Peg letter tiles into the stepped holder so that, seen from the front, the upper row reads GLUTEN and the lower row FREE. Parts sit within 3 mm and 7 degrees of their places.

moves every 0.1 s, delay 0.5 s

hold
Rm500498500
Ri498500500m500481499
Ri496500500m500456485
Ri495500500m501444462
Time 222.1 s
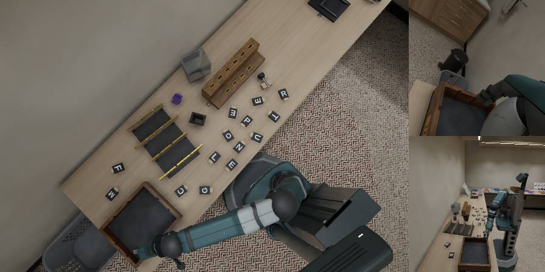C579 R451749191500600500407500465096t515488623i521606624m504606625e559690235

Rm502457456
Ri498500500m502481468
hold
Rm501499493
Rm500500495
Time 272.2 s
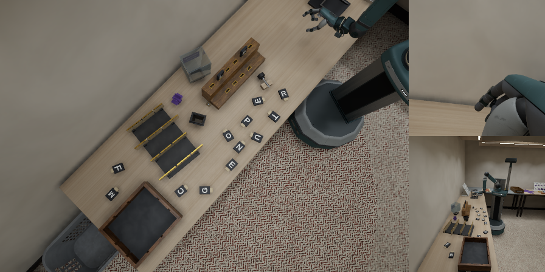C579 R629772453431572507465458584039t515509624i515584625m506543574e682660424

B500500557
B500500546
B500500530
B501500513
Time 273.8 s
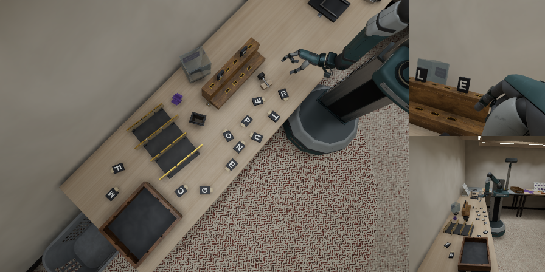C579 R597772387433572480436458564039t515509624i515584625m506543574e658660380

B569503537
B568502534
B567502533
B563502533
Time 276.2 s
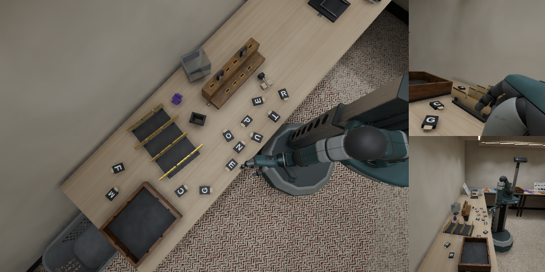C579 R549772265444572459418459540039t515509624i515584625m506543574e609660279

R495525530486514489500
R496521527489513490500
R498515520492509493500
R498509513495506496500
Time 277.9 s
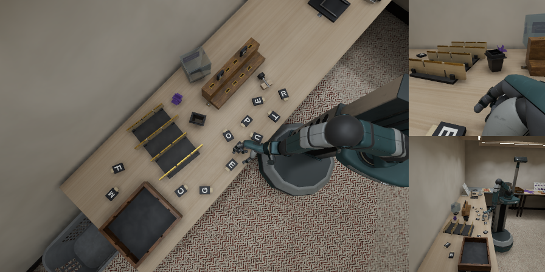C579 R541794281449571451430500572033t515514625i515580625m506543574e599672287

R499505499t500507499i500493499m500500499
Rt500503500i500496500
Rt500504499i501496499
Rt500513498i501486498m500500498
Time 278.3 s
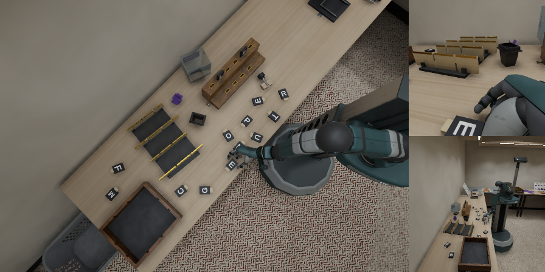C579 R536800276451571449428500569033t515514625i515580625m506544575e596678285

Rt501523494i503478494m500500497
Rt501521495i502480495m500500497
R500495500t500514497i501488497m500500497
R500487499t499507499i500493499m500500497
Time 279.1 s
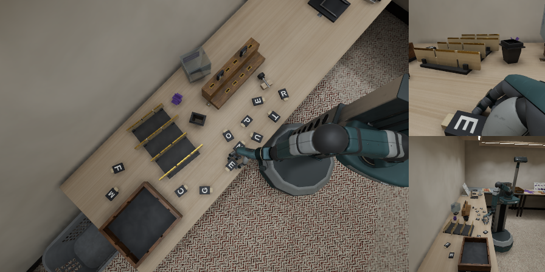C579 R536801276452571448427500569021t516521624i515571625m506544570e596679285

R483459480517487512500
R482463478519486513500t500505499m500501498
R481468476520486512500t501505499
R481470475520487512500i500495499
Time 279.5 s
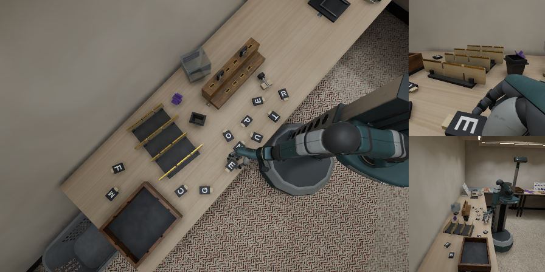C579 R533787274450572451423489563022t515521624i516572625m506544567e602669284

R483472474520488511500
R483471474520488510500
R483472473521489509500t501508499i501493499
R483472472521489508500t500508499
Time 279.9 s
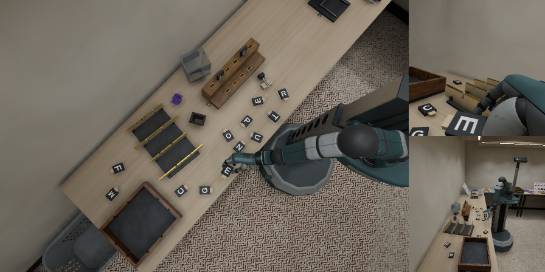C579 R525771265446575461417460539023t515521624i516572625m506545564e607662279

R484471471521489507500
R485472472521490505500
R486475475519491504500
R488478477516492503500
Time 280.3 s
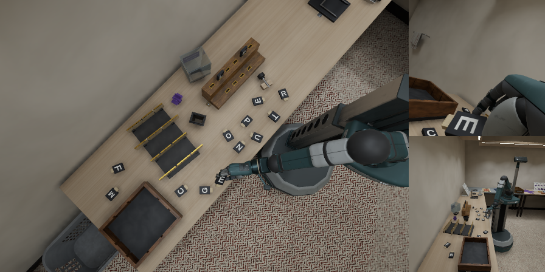C579 R518759254440576475421440508023t516521624i515572625m506545564e611658275

R492484483512494502500
R496490489507496501500
R498495495503498500500t501506499
hold
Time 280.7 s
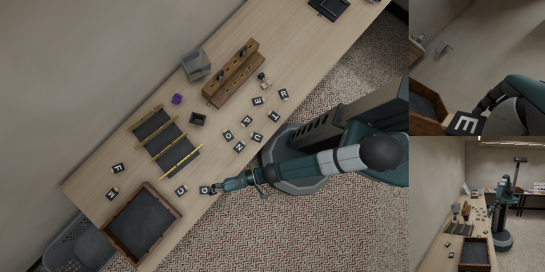C579 R511747243436576489427436477022t515521624i515572625m506545564e616654271

hold
hold
B500500495
B500500481
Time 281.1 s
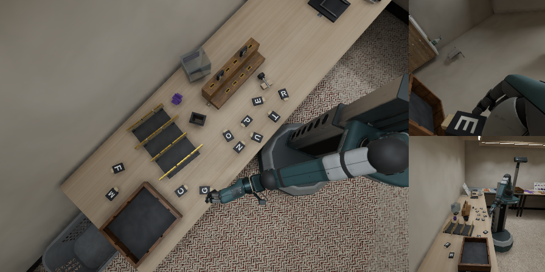C579 R508742239435576495430438464022t515521624i515572625m506545564e617653270

B500500463
R500500501 B500500449
R500500501 B500500442
B500500443
B500500452
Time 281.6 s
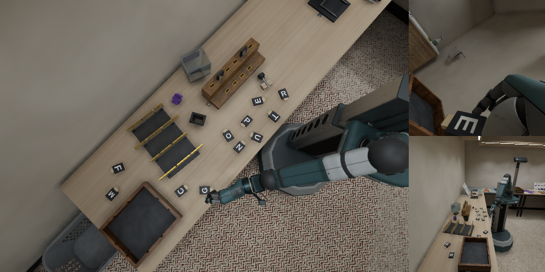C579 R508742240435576496430438465022t516521624i515572625m506545564e617653271

B500500467
B500500486
R500499499 B496500498
B490500502
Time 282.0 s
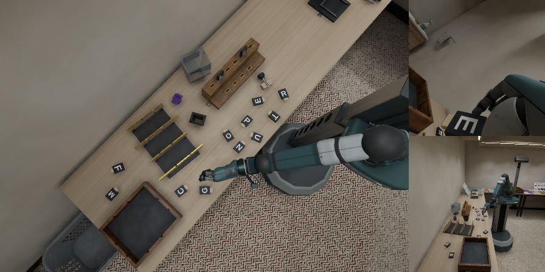C579 R501742268435576506425438477022t516521624i515572625m506545564e613653282

R501499501 B482500502
B474500501
B467500501
B461500501
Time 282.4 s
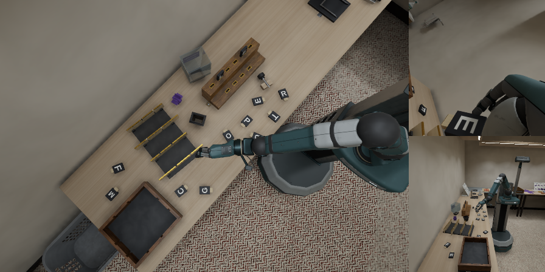C579 R499742282436576511423438483022t516521624i515572625m506545564e613653286

B455500501
B449500500
B444500500
B439500500
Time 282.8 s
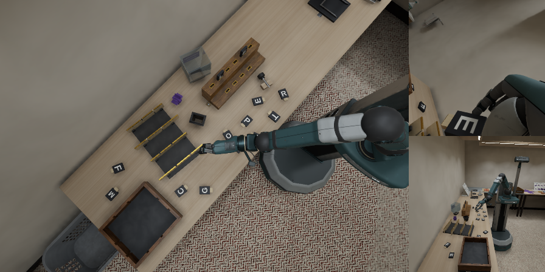C579 R504742289436576511423438483022t516521624i515572625m506545564e619653295

B436500500
B433500500
B431500500
B429500500
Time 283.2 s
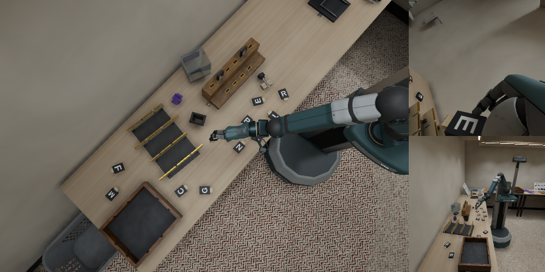C579 R517742305436576511423438483022t516521624i515572625m506545564e633653312

B428500499
B428500499
B430500500
B432500500
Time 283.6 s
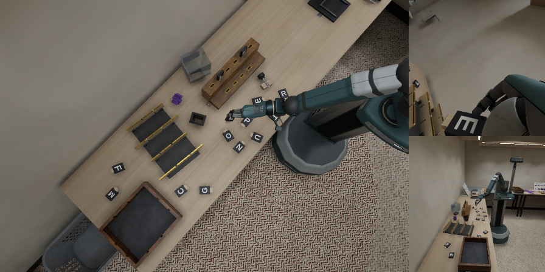C579 R535742327436576511423438483022t516521624i515572625m506545564e651653334

B434500500
B437500499
B441500499
B446500500
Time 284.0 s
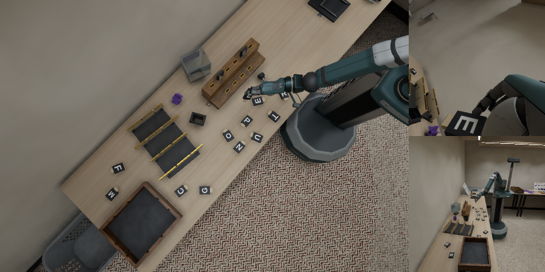C579 R554742353436576511423438483022t516521624i515572625m506545564e670653359

B452500500
B458500500
B464500500
B470500500
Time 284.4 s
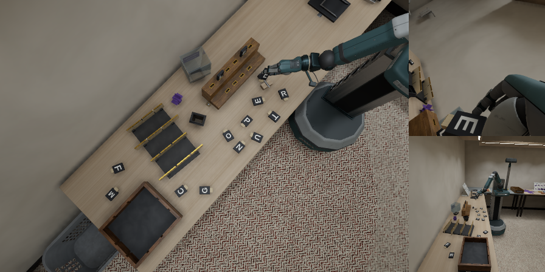C579 R572742375436576511423438483022t516521624i515572625m506545564e687653381

B477500500
B485500500
B493500499
B498500494
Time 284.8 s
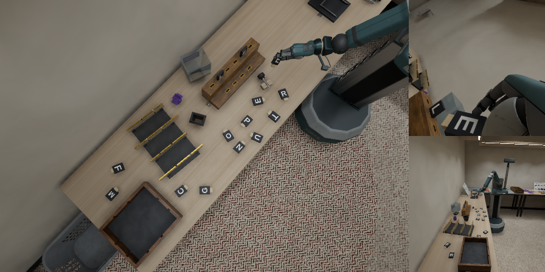C579 R585742391436576511423438483022t516521624i515571625m506545564e699653396

B500500479
R500500501 B500500461
R500500502 B500500447
R500500502500500500500 B500500441
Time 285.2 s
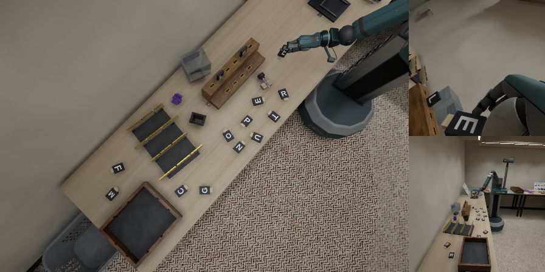C579 R590742398436576511423438483022t516521624i515571625m506545564e704653401

B500500444
R500500500 B500500454
B500500470
R500500499 B500500487
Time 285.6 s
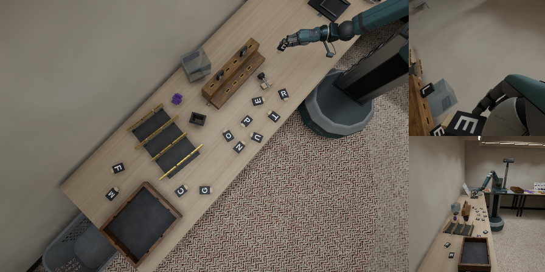C579 R589742412437576516422438489022t516521624i515571625m506545564e703653408

R500500498
hold
hold
hold
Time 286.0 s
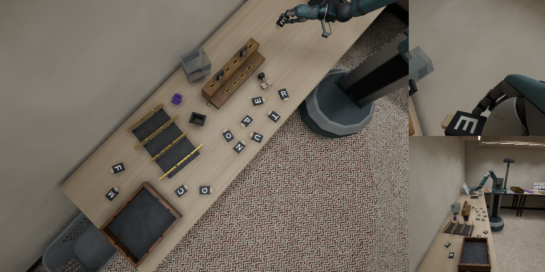C579 R591742441441576526421438501022t516521624i515571625m506545564e703653418

R496503496502499499500
R491508490504497498500
R483514481508494496500
R476518474512491495500
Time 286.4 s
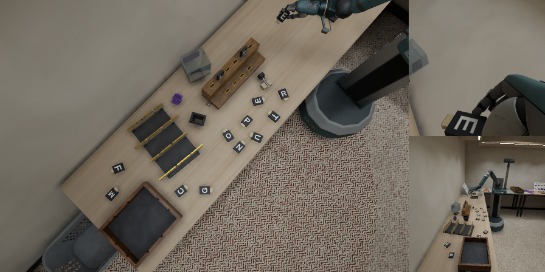C579 R592742442441576526421438502022t516521624i515571625m506545564e703653418

R470523466515489493500
R467526460516487492500t500508499i501492498
R467527456517486491500t500509499i501490498
R468527454517485490500t500511498i501489497m500500499
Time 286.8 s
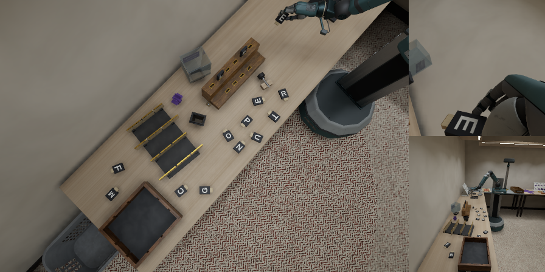C579 R589744439441576528420440497022t516521624i515571625m506545564e699656417

R469526452517485490500t500514497i501487497
R470527451517484490500t500515497i501486497
R472527450517484490500t501516497i502486497
R474526451516484490500t501515497
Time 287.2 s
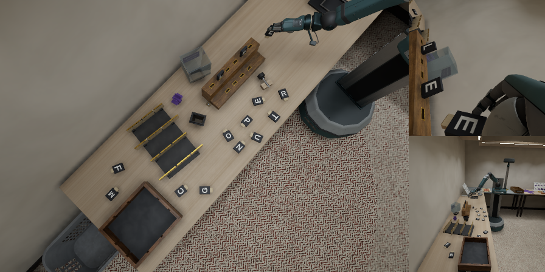C579 R576755424444575535417453470022t516521624i516571625m506545564e689666411

R477525459513486491500t501514497
R480523470510490493500
R484519484506494496500
R488515494503497498500
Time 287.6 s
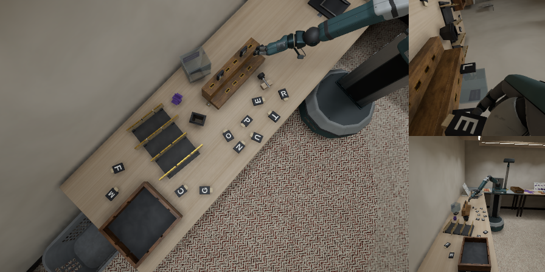C579 R563767405447573542422477441022t515521624i515571625m506545563e681680403

R493510500
R496506502t501509498i501491498
R498502502t500505499i500494499
Rm500500501
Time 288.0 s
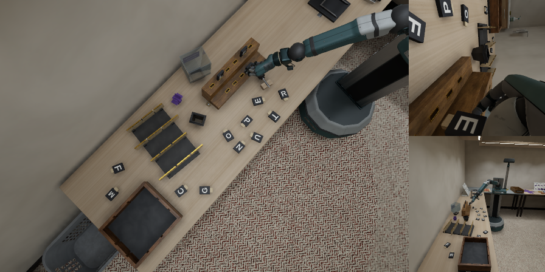C579 R553777390448572546433498426022t515521624i516571625m506545563e675698397

Rt501507499
R500500500
hold
R500501500
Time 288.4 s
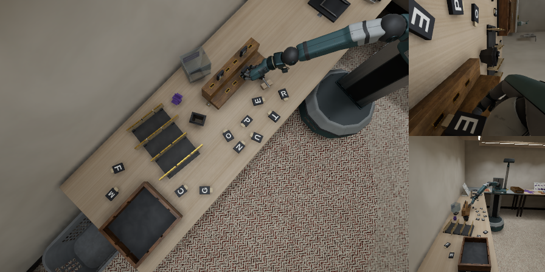C579 R550781390448572547434501425022t515521624i516571625m506545563e674703397

R500501500500500501500
R500502500
R499504500
R499506500
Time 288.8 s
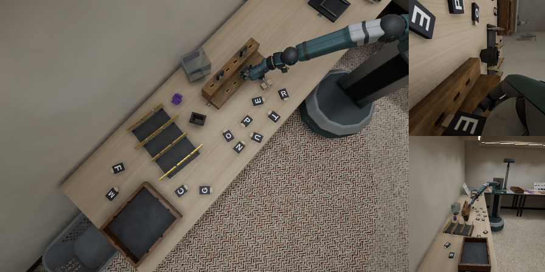C579 R550781390448571547434500425023t515520624i515571625m506545564e674704397

R500507500
R501509500499500500500
R500509500
R500507500
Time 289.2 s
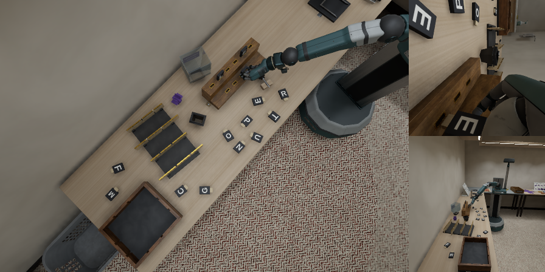C579 R550782390447571547434500425023t516520624i515571625m506545564e674705397

R500504500
R500502500
R500501500500500500500
hold
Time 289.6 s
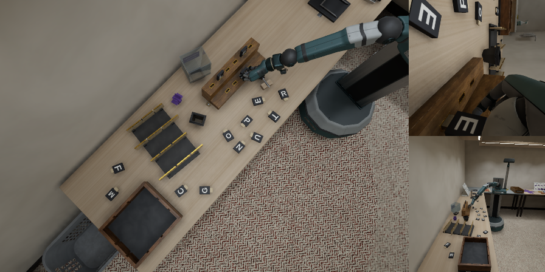C579 R550786390448571546433500425023t516520624i515571625m506545564e674707397

hold
hold
hold
R500501500
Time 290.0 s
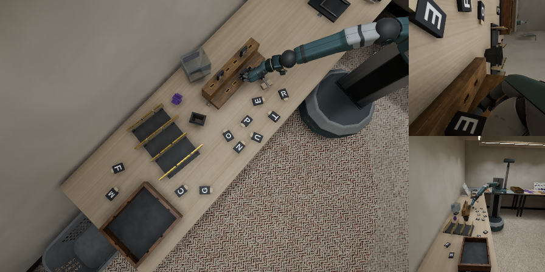C579 R550787391447571546433499425023t515520624i515571625m506545564e674708397

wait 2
Rt500505499i501495499
Rt500502500i500498500
Rt500499500i500501500
Rt500497500i500503500
R501500500t500495500i500505500
R502498500t500493500i500508500m500499505
R505493497t500496500i500506500m500499507
R508489494500499500500i500503500m500499507
R514485497m500500506
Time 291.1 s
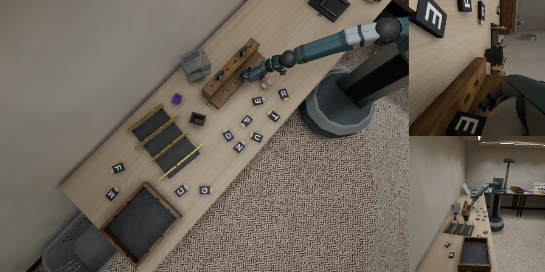C579 R550787391447571546433499425024t515519624i515573625m506545564e674709397

R521484505t500496500i500504500
R529487517500502500500
R535491528500504500500
R539494536500505500500
